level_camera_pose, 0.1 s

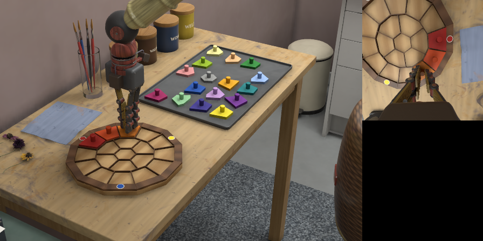R -148 824 1305, -1 100 0, -85 -1 53, 12. Base. Camera 1721, 0 53 85, 100 0 0
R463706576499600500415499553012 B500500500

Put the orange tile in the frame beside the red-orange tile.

R463706576499600501415499553027
